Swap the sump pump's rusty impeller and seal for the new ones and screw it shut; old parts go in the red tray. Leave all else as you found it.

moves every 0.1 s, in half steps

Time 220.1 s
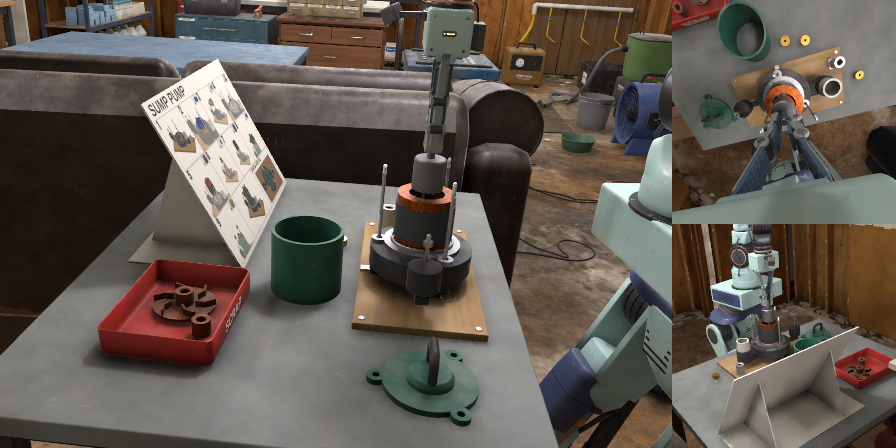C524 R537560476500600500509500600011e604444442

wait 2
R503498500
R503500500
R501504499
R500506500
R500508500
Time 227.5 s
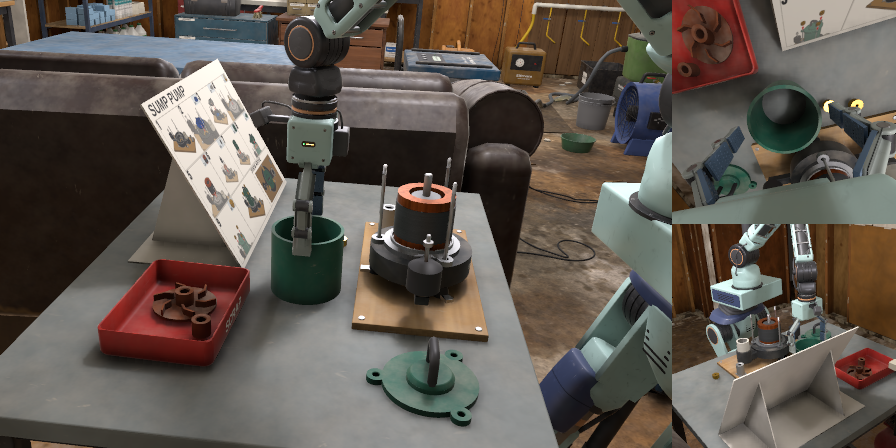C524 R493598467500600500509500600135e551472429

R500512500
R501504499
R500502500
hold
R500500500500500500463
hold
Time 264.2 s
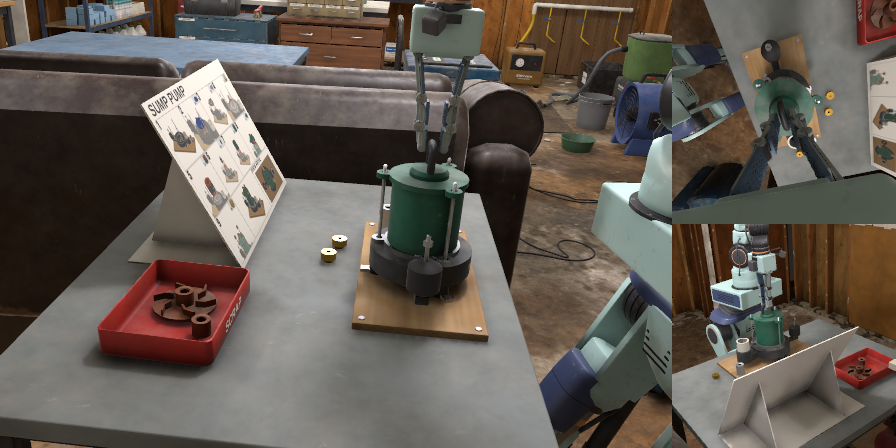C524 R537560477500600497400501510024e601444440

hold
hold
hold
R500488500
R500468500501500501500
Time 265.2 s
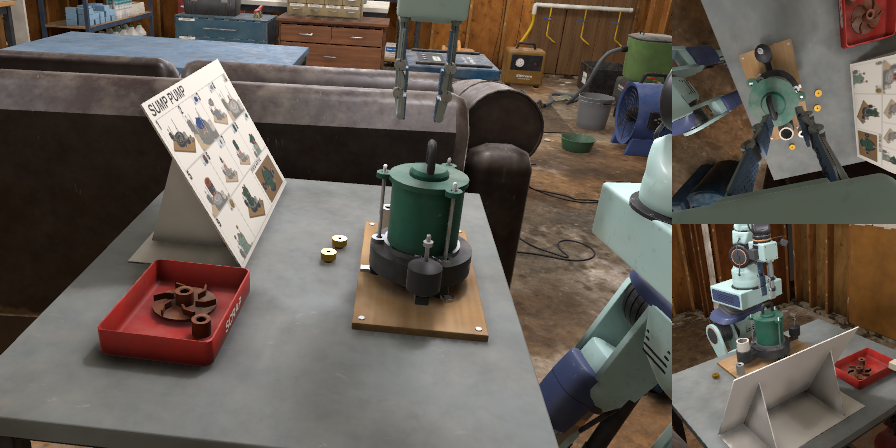C524 R530549480500600497400500510042e601444440

R421536532503500500500
R415550534503500500500
R418558534503500500500
R425568531504500502500
R435576527e413552503
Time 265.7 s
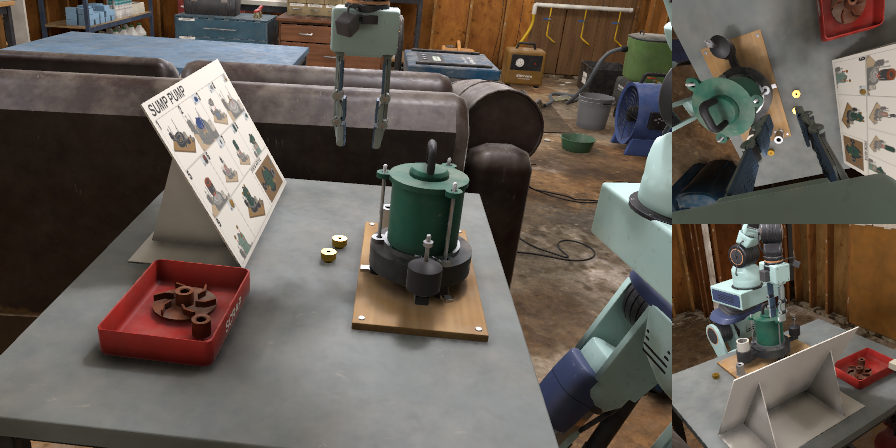C524 R508565488501600500400501510042e570456435

R448586520e423552505
R463594512e439548510
R478600509e447546513
R488602505e455542514
R496602501e458542514
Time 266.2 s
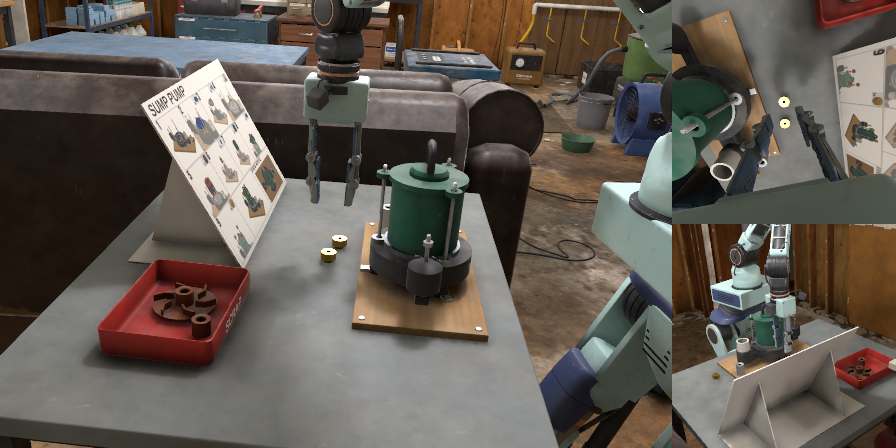C524 R501591491501600500400501510042e552470438

R500596500e463540512
R500578500
R500556500
R500534500
R500514500
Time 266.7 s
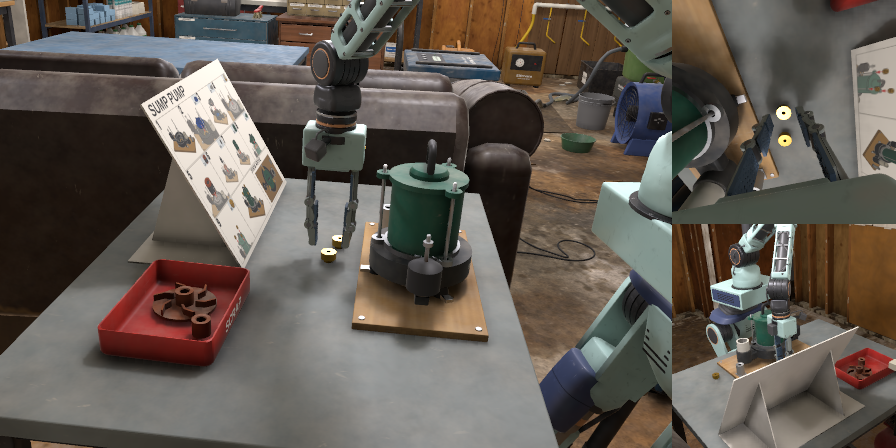C524 R501608491500600500400500510042e544479442

hold
hold
hold
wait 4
R501520499
R500536497
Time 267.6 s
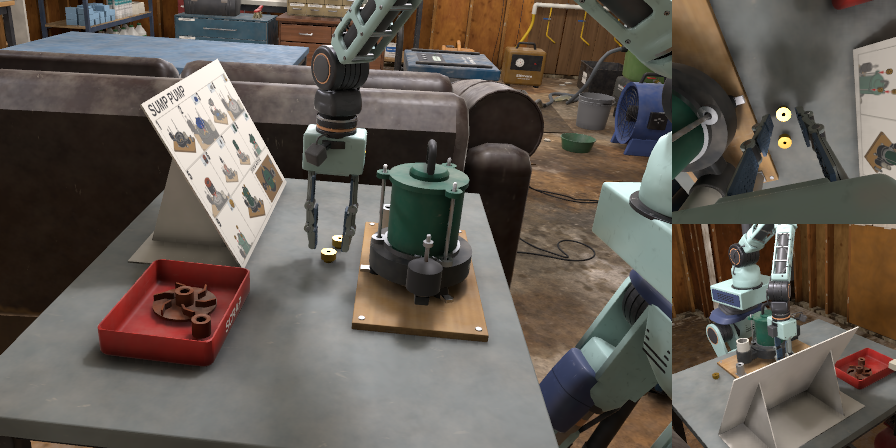C524 R501610491500600500400500510042e544479442

R501532499
R500516500
R500506500
hold
hold
R500498500500500500473
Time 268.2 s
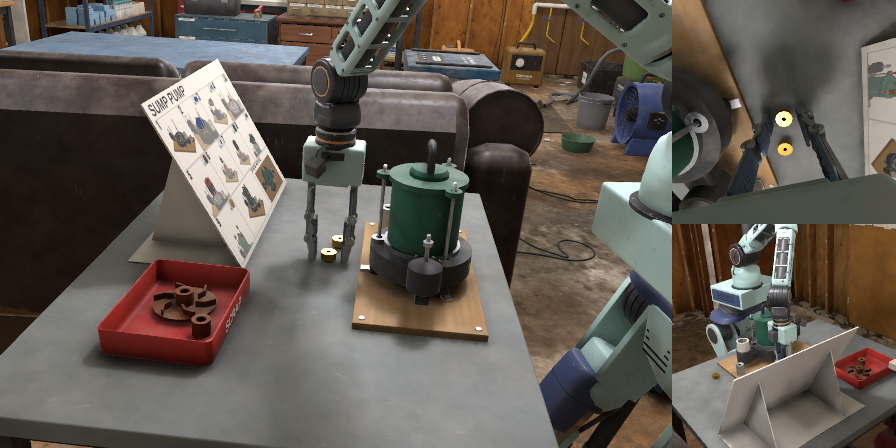C524 R501614491500600500400500510042e542482443

hold
R500500500
hold
hold
hold
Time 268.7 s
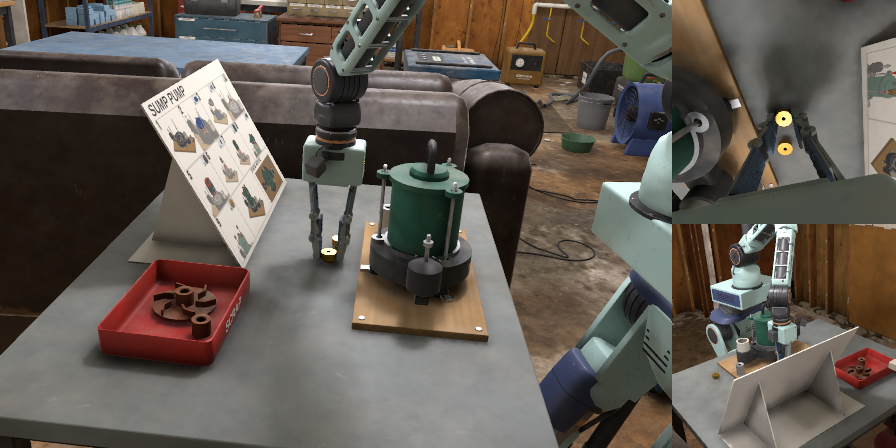C524 R501614491500600500400500510025e542482443

hold
hold
R500494500500496500500
R500482500500494500500
R500450500500486500500
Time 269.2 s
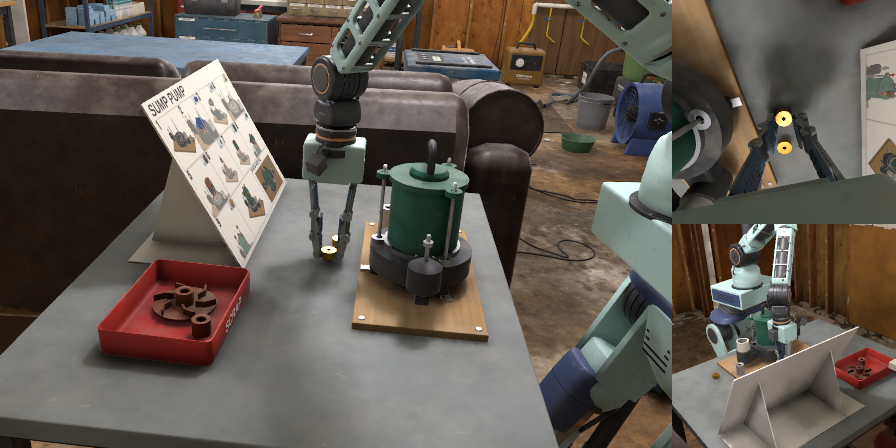C524 R501612491500600500400500508025e543481443

R500418500500476500500e533456486
R501398499500470500500e543450485
R501392499501468499500e550448490
R501388499501466499500e551448494
R507392496499464499500e553450495
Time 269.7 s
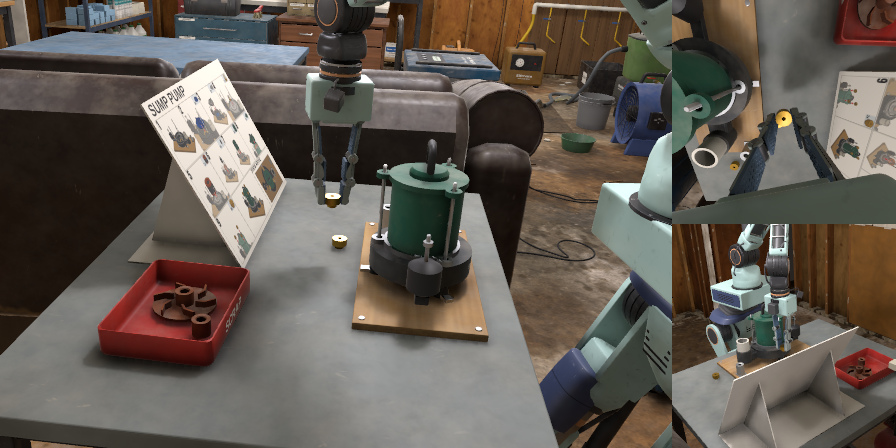C524 R501585490499600501402499480025e555466440

R520398487499464499500
R538404476499464499500
R557420462500464500500
R567440455501466499500
R561462458500470497500
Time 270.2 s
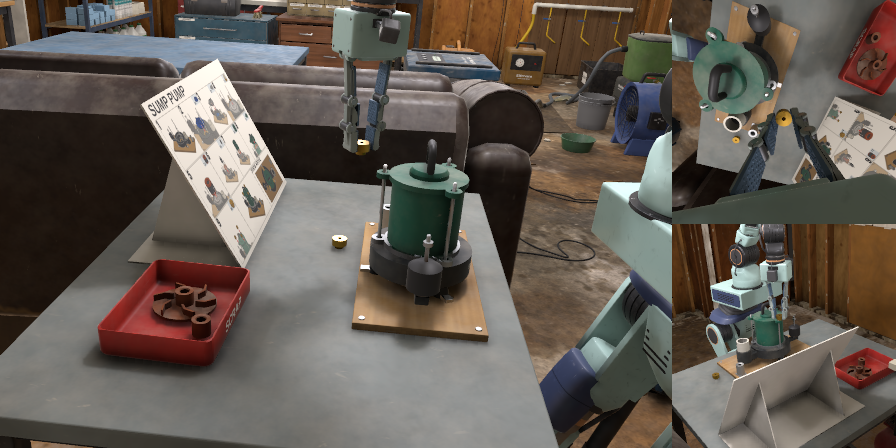C524 R513562483499600501414499448025e578451438

R547484468497474497500
R529510479499478499500
R513524488500486500500
R504520496500492497500
R500508500499498499500
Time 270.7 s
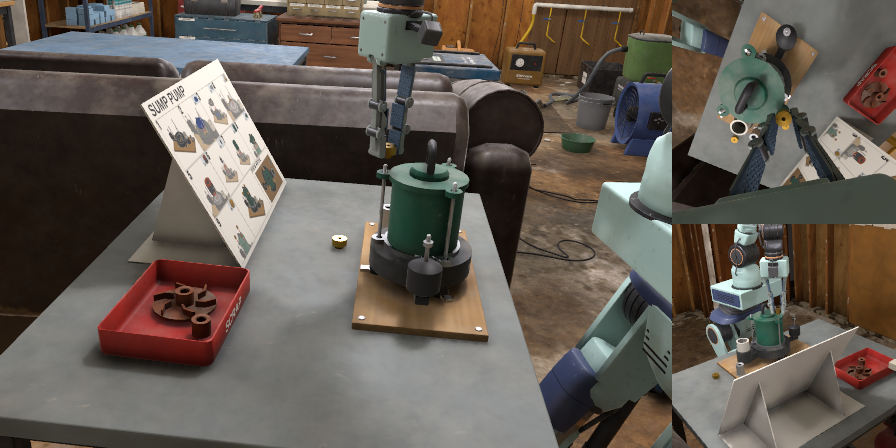C524 R521563478500600500424500434025e585448439

hold
hold
hold
hold
hold
R499502501
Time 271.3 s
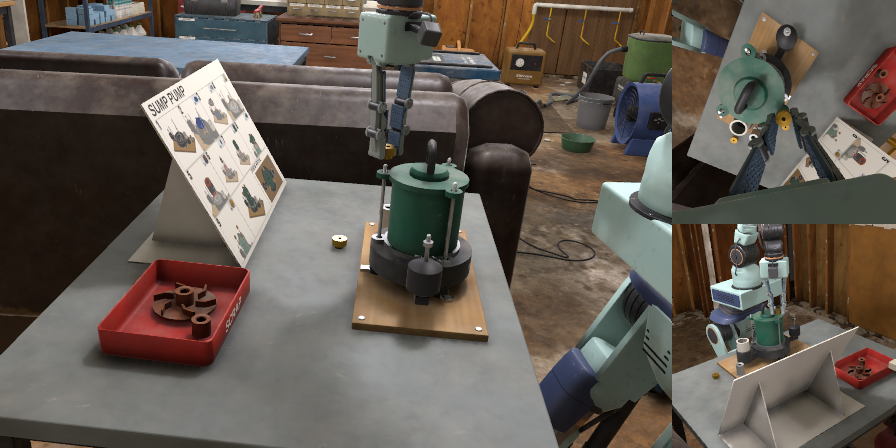C524 R520563478500600500424500435025e585448439

R497504503
R496508504
R497510503
R500512500
R501512499
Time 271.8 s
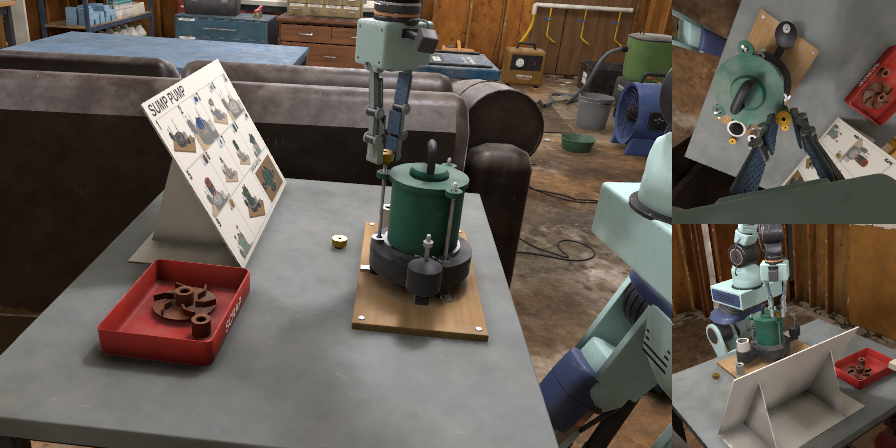C524 R520566478500600500424500435025e583449439

R500510500
R499510501
R499510501
hold
hold
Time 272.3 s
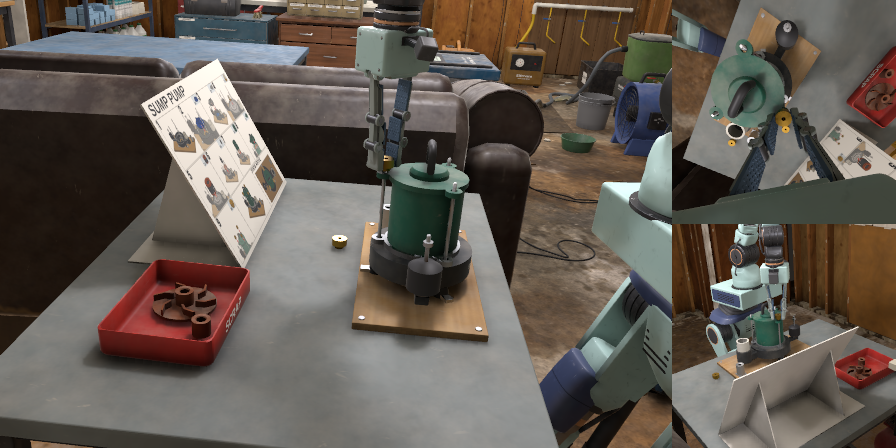C524 R520568478500600500424500435025e582450439

R497498503501508501500
R499498501501550501500e496502484
R500498503501594501500
R500498503501614501500
R501498501501618501500e490506474
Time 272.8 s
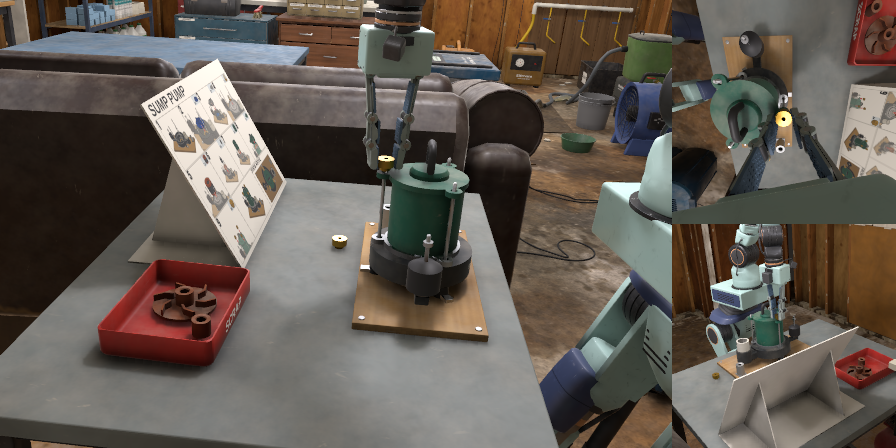C524 R521568478500600500400500496025e580450435

R501498501501622501500
R500498500501622501500e486510467
R500498500500620503500
R499498499500620503500e482516460
R499498499500620503500
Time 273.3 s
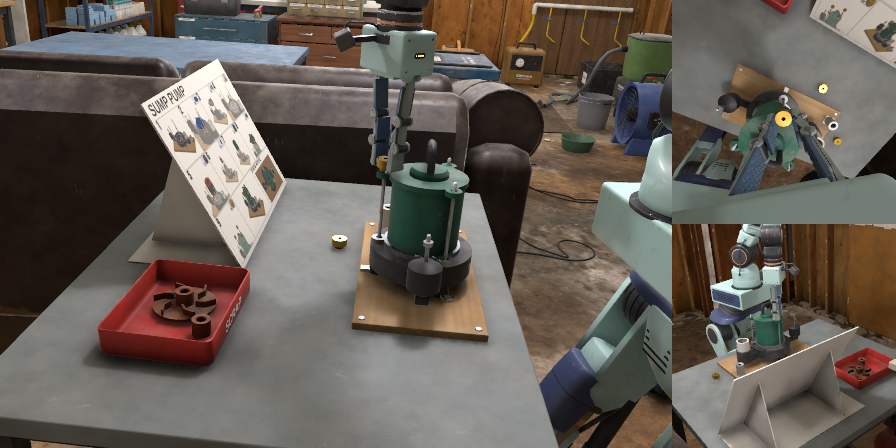C524 R521568478500600500453500588025e576453427

R497498497501622501500
R497498497500618500500e472528452
R497498497499620501500
R496498498501618501500e468536448
R494498497501620501500
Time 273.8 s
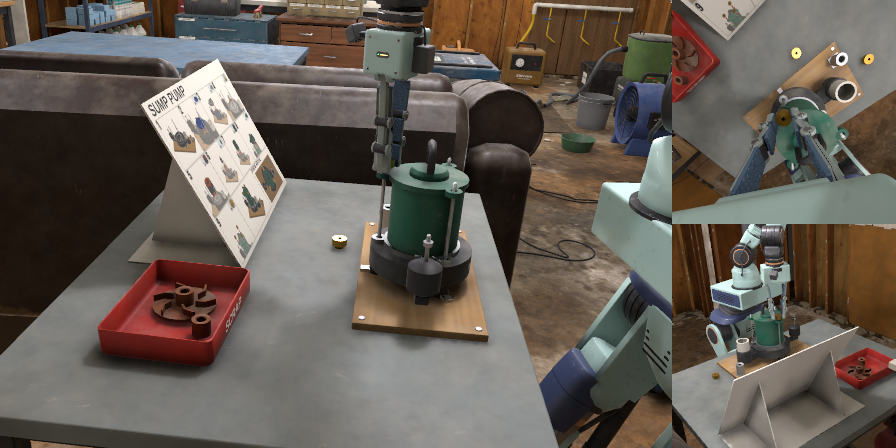C524 R521568477500600500557500582025e569461414

R494498497500618503500e464546452
R493498498500620503500
R493498498500620503500
R494498500500618503500e466552463
R494498500500618503500
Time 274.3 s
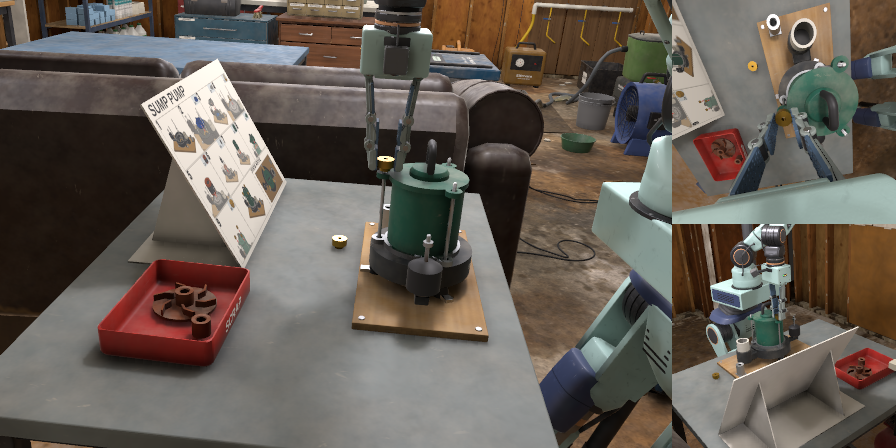C524 R520568477501600500599499485025e559474402

R493498501500618503500e469554472
R493498501500620503500
R494498503501618501500e473554479
R496498501500620503500
R496498501501612501510e477548483
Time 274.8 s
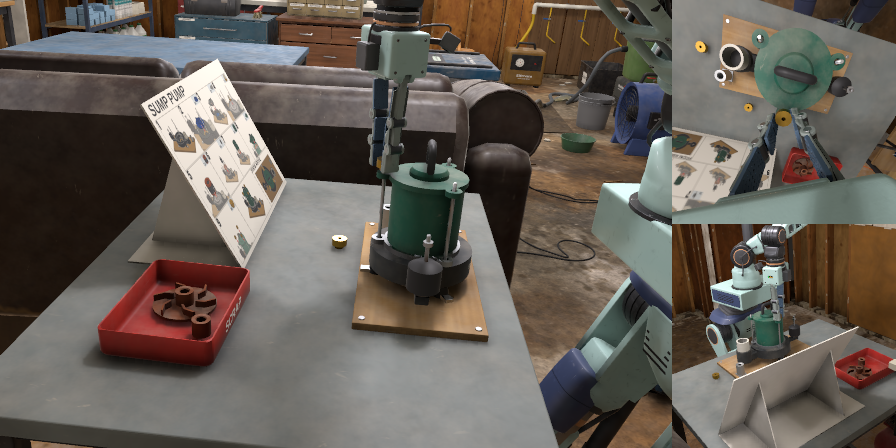C524 R520568478500600499531499405025e552488397

R496498501501570501509
R497498500501526501500
hold
R503500500500492500500
R500500500500450500500
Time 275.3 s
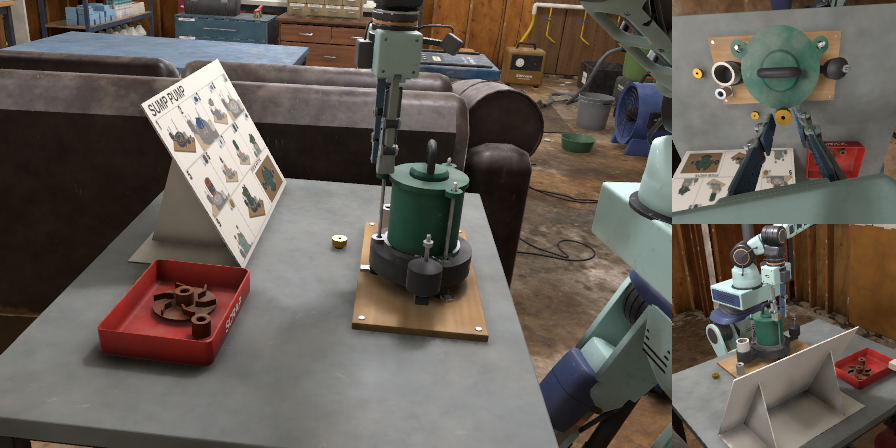C524 R519568478500600500517500401034e550491396

R500500500500406500500e518464511
R501500501501386499500
R500500500501382499500
R501498499500382500500e527448521
R501498501500384500500
